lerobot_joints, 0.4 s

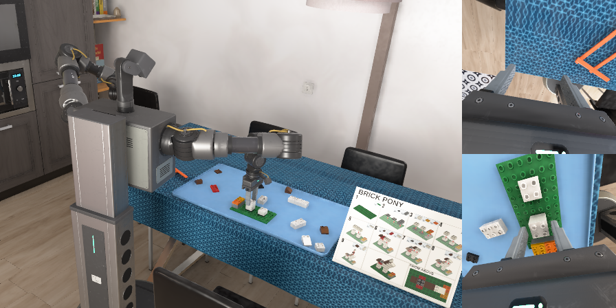R joints 105 71 -123 128 -73 -7 64, 355 -438 61, 0 0 -100, -99 16 0, 44. L joints -48 136 40 121 -60 16 149, 450 350 188, 0 0 -100, -17 -99 0, 85. Torso joints 673. Base. Camera -1214 -964 1025, 84 34 -41, 40 -91 7
{"right_j1.pos": 105.1, "right_j2.pos": 71.1, "right_j3.pos": -122.5, "right_j4.pos": 128.1, "right_j5.pos": -72.7, "right_j6.pos": -7.4, "right_j7.pos": 63.8, "right_grip.pos": 40, "left_j1.pos": -47.7, "left_j2.pos": 136.4, "left_j3.pos": 39.9, "left_j4.pos": 121.1, "left_j5.pos": -59.9, "left_j6.pos": 16.2, "left_j7.pos": 149.1, "left_grip.pos": 77, "t1.pos": 672.6, "forward.pos": 0.0, "left.pos": 0.0, "turn_left.pos": 0.0}

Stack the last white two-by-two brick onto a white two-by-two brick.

{"right_j1.pos": 110.7, "right_j2.pos": 76.8, "right_j3.pos": -120.0, "right_j4.pos": 129.0, "right_j5.pos": -79.6, "right_j6.pos": -2.7, "right_j7.pos": 70.3, "right_grip.pos": 36, "left_j1.pos": -47.7, "left_j2.pos": 136.5, "left_j3.pos": 40.0, "left_j4.pos": 121.2, "left_j5.pos": -60.0, "left_j6.pos": 16.2, "left_j7.pos": 149.2, "left_grip.pos": 77, "t1.pos": 672.5, "forward.pos": 0.0, "left.pos": 0.0, "turn_left.pos": 0.0}
